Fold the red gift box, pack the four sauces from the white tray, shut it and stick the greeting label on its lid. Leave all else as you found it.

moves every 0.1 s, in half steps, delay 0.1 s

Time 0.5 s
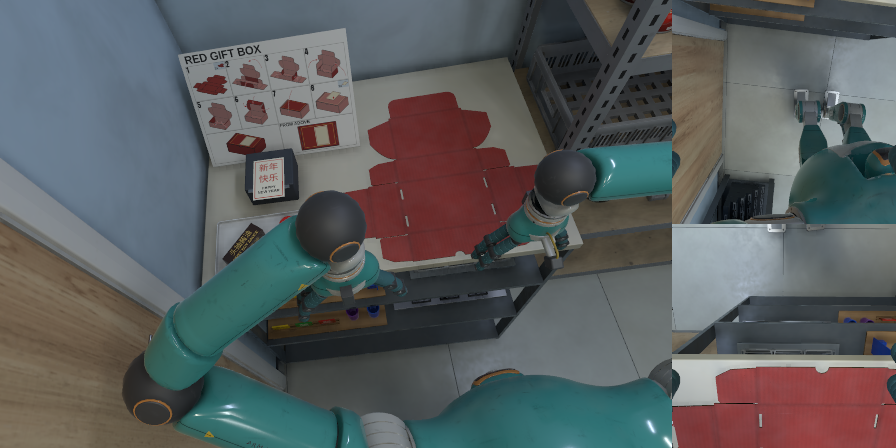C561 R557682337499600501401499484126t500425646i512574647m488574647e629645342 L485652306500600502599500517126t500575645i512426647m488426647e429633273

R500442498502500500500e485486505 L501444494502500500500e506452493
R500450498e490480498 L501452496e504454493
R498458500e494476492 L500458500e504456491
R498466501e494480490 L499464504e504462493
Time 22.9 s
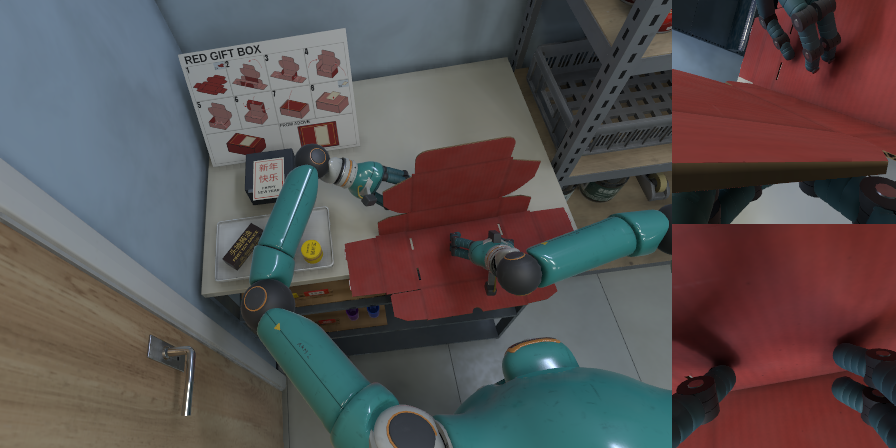C561 R548727363490575565400491496060t500461646i512538647m488538646e626686343 L514708377584553492447580470000t500506644i512496647m488497646e444681310

L505514446515496506500
L504514456514494503500
Rt500496501 L504512468510494502500
L502508484
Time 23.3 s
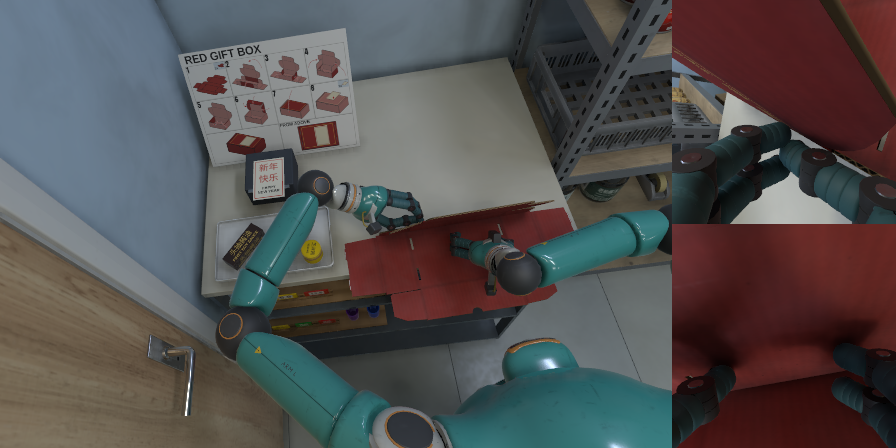C561 R548727363491575565400491496060t500461646i512538647m488538646e626686344 L515710367583556501446581476000t500506644i512496646m488497646e435682299

L500502500i500504499m500503499
L496494532491506496500
L494486560483510494500
R502520500 L495486571481506495500i500502499m500501500
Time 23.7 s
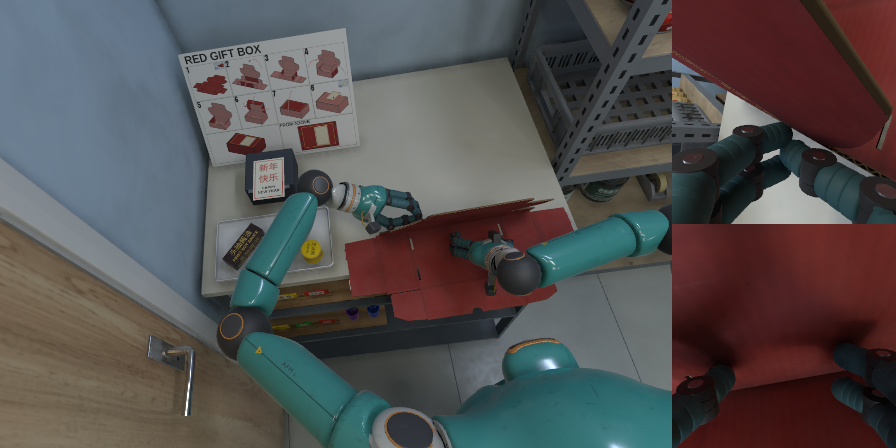C561 R548727363491575565400491496060t500461646i512538647m488538646e626686344 L514709375584554493447580472000t500506644i512498646m488498646e440682306

Rt500496500 L494490568484498496500i500501499
L493502562489492495500
L491512553491488496500m500501499e534496531
L489518547492486498500
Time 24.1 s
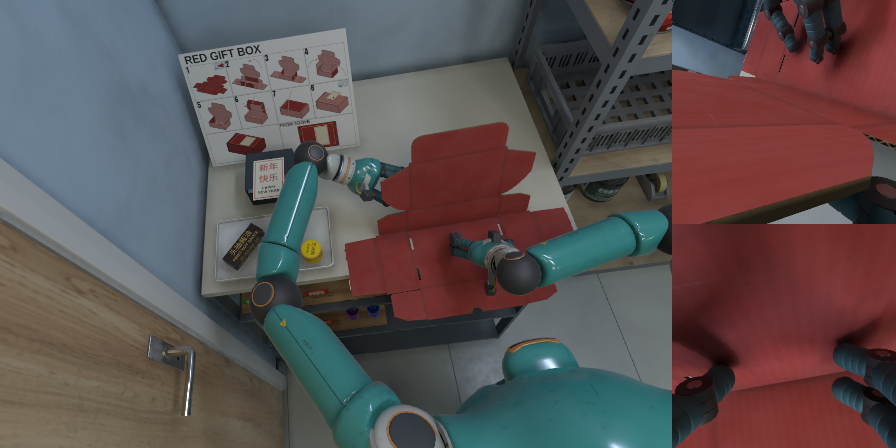C561 R548727363491575565400491496060t500460645i512538647m488538646e626686344 L512709386586550493451579463000t500506644i512497646m488498646e451682316

L484522539496488501500
L478524532501492504500
Rt500497501 L465524527509494506500
L440516519520498511500
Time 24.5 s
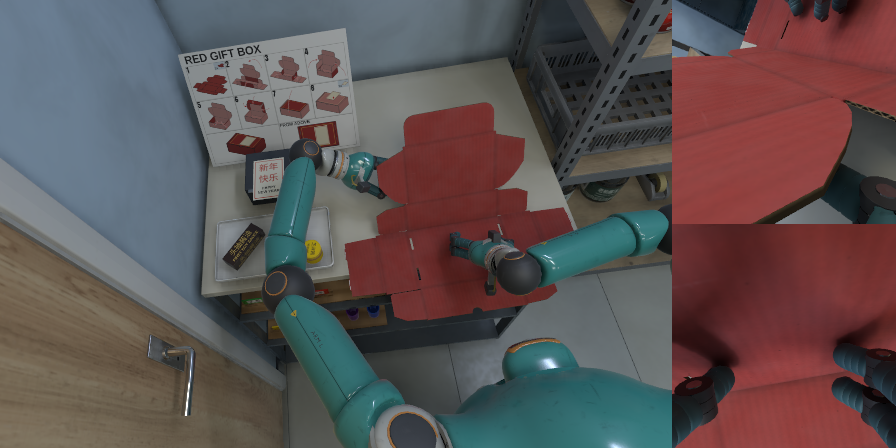C561 R548727363490575565400491496060t500461645i512538647m488538646e626686344 L507714393585552499452578461000t500506644i512497646m488498646e455682319

R502516499t500494502i500503500m500503501 L418506509529502515500m500501500
R502498499t500493502m500503500 L406492498537504517500t500509502i500491502m500490502
R503478497496498501500t500492501 L402482489540506520500t500522502i500474502m500478502e438476450
R508460485496484491500 L404468481544506523500t500534501i500461500m500466501e432468439
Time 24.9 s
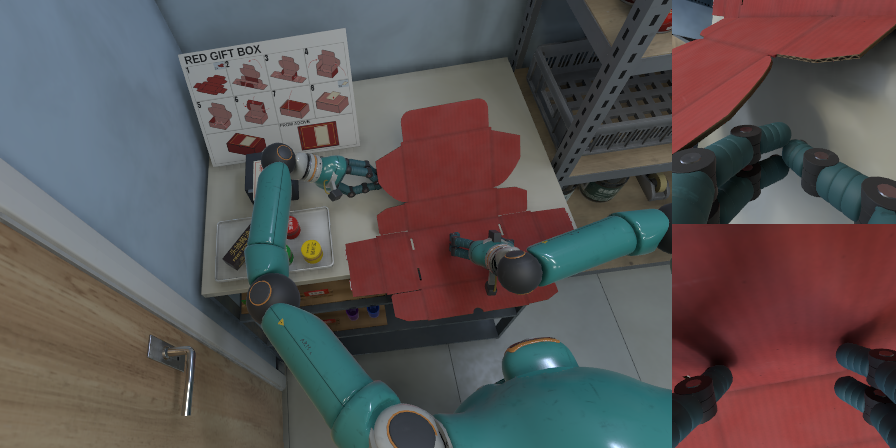C561 R549726362490577563400491495068t500455647i512541647m488540647e626685344 L487713394578561512441579483008t500515646i512489648m488490648e445679312

R509456469494468480500t500501499 L415464469541504524500e435468429
R511470462494462472500t500504499 L458470443519504531500t500520499i500479499m500477499
R511486462495460470500 L506482417495502538500i500491499
R514494458493456468500e498456508 L534490403485500544500m500492499
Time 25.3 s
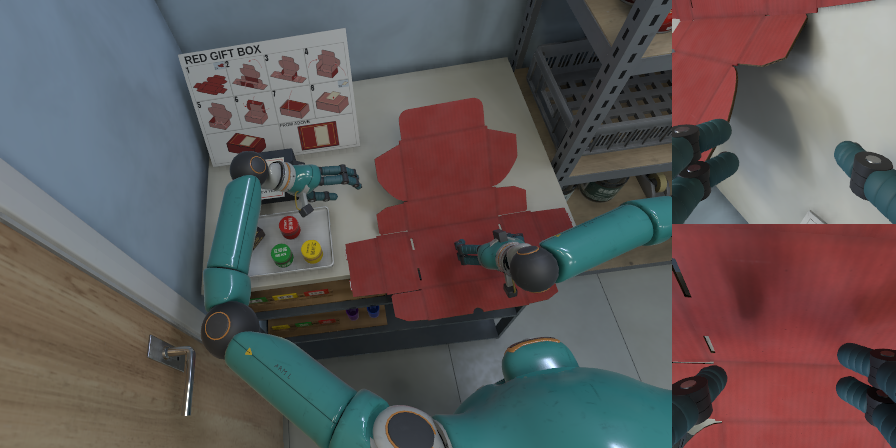C561 R551718355489581557406509469067t500457645i512541647m488541646e628676345 L476706382562576520423564497068t500544646i512457647m488459647e432669296

R513490456494454464500e494432509 L543486399483500547500
R513490454492452463500e488436505 L566492421483502545500
R513490456492452463500e489452502 L595502457484502539500
R510500459488452466500 L613516484485500536500
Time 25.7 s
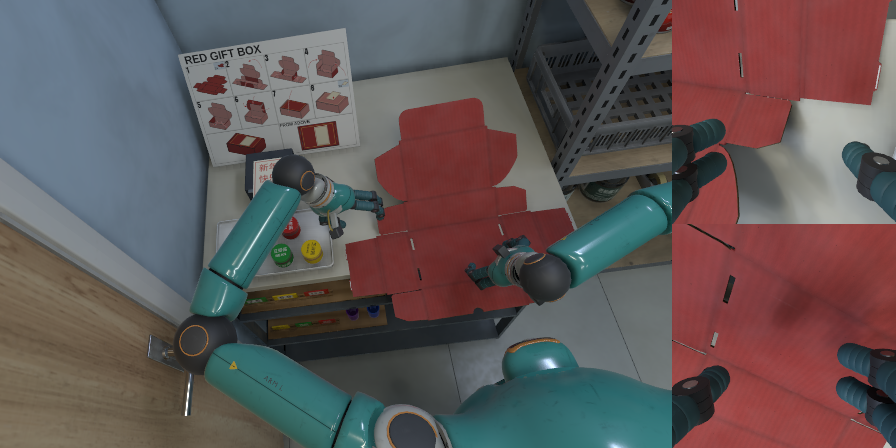C561 R554716343493587549433532433066t500457645i512541647m488541646e626663347 L493705365530595510405531491072t500545646i512456647m488456647e432661296

R503500464483448469500 L618510497488500532500
R496508466482446471500 L618514497489500530500
R491510469486446474500 L616514497491500531500
R490514473489446477500 L597530499492500527500e596498579
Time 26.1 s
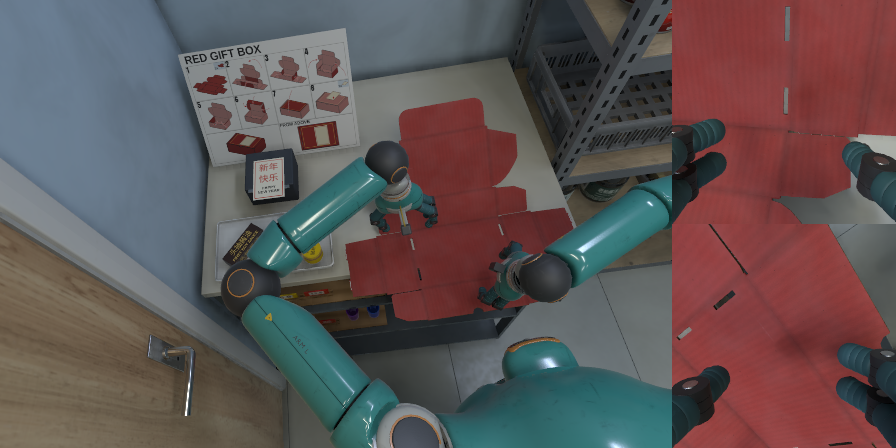C561 R553717336495593536467533411066t500457645i512541647m488541646e623659347 L515707364509600504401509490072t500545646i512456647m488456647e451660318

R488516472489444479500 L572554499493500519500e575510555
R489514477490452481500 L539570499496500509500
R490512481493462486500 L515576499
R492506490496478491500 L502566500
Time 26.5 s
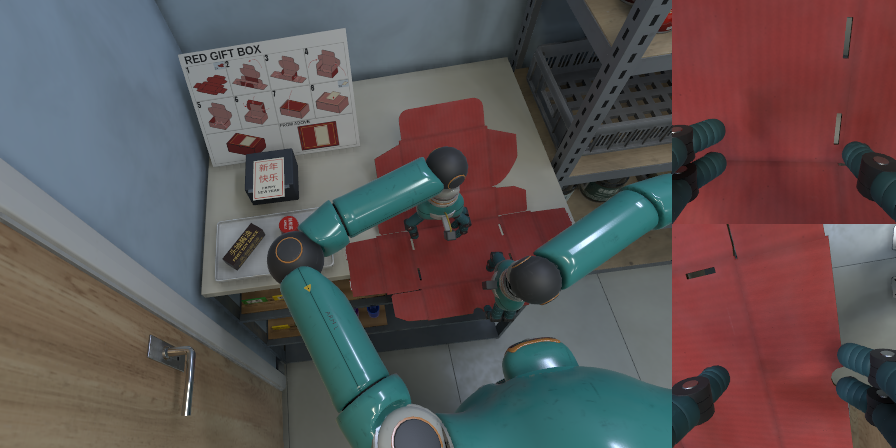C561 R551720331497596528506528404066t500457645i512541647m488541646e620659347 L525721364499600500401499490072t500545646i512456647m488456647e462665326

R497502495499492496500 L500552500
L500538500
R502502500 L500528500
L498524500
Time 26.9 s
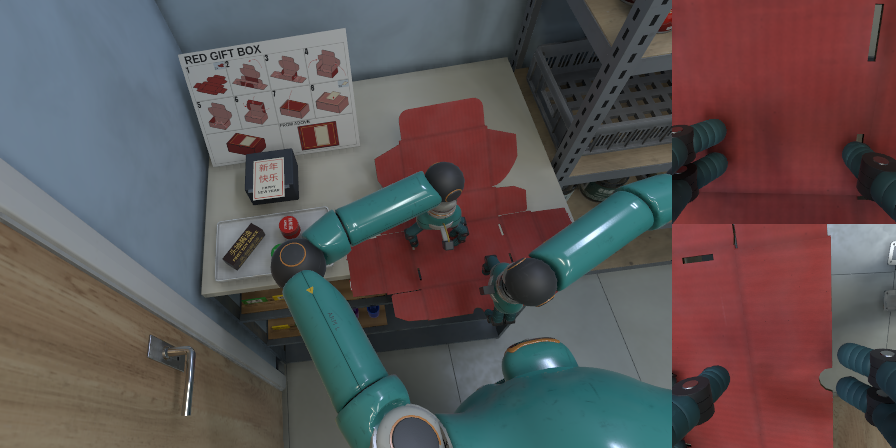C561 R550720330497596528510528405066t500457645i512541647m488541646e619659347 L526728364501600501401501490071t500546646i512457646m488457646e461669325

Li500498501
Lt500499500m500498501
hold
Li500497501m500497501
hold
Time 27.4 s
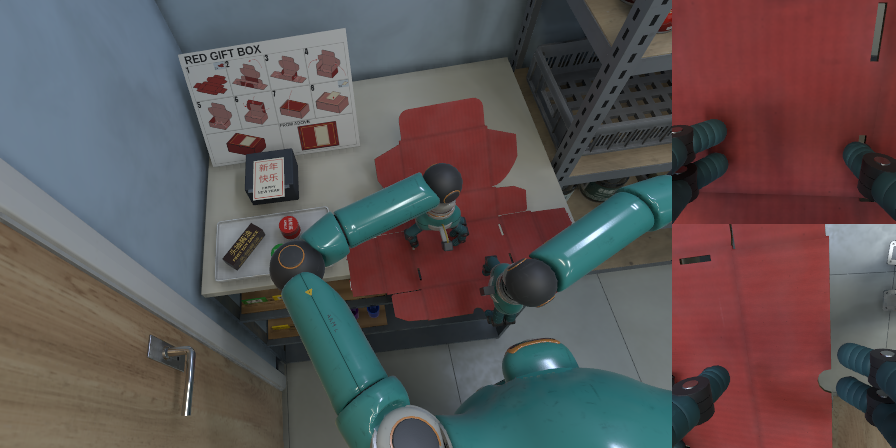C561 R550721330497596528510528404066t500457645i512541647m488541646e619659347 L526728364502600501401502490071t500546645i512457646m488457646e461670325

R499498504
R499498506 Lm500497501
Li500497501
Li500496502m500496502
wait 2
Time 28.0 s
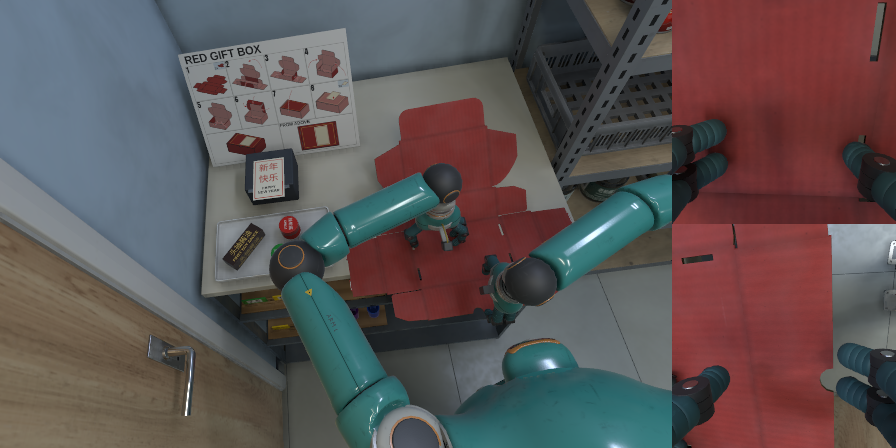C561 R550720331497596528510528404066t500457645i512541647m488541646e619659347 L526728364502600501401502490071t500545645i512457646m488457646e461670325

R505508495500496502500
R508518492500492502500 Li500496501m500495501
R507540498504494501500 Li500495501
R500554508512498503500
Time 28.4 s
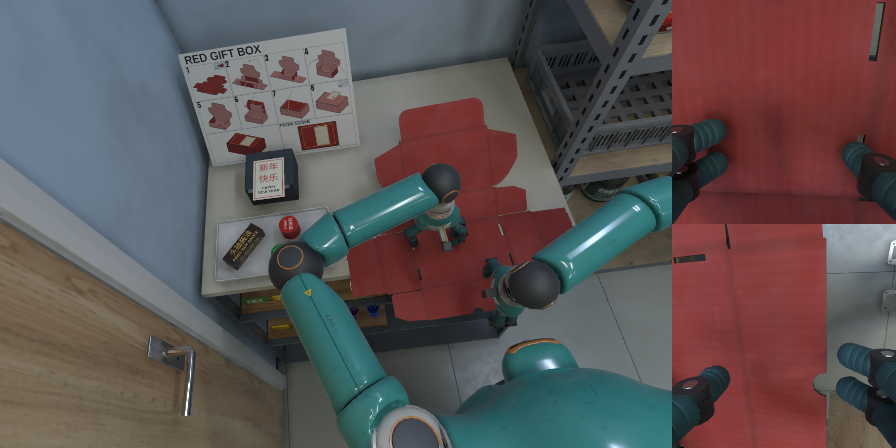C561 R551723329496596528513528405066t500457645i512541647m488541646e620662347 L526728364502600501401502490071t500545645i512457647m488457647e461670325

R497534522518500504500
R496498532518500502500
R497466528 Lm500495501
R497448520498500500500
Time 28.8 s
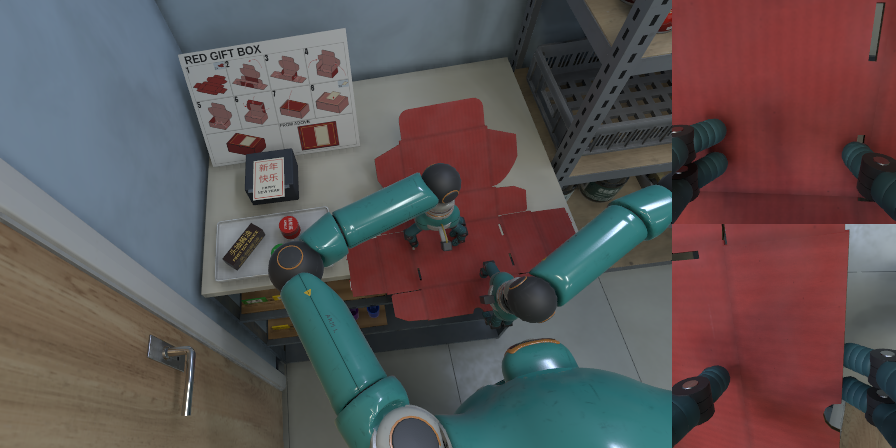C561 R551726334494592539513539409069t500457645i512543647m488543646e619662347 L526728364502600501401503490071t500545645i512456647m488456647e461670325

R499444529488500497500 Lm500494500
R498448543478500499500i500496499m500496500 Li500494500
R501462556468500505500m500495500
R507478565464498512500i500495499
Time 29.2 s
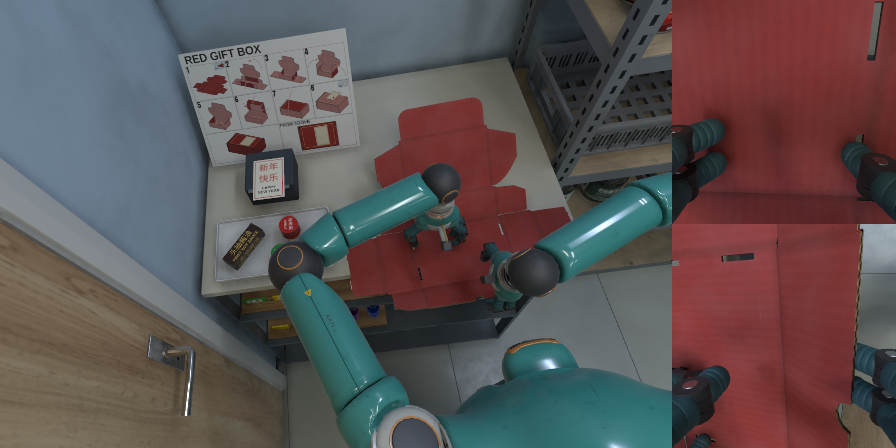C561 R551716341494597524513525404069t500457645i512544646m488544647e627657346 L525728364502600501401502489072t500544645i512455646m488455646e461670325

R510488570468496513500i500495500m500494500 L500522498i500496501
R509498572474498512500i500495500 Lt500502500
R508510570484500508500i500494500m500493500
R507520565491500502500m500493500 Lt500503501m500496501
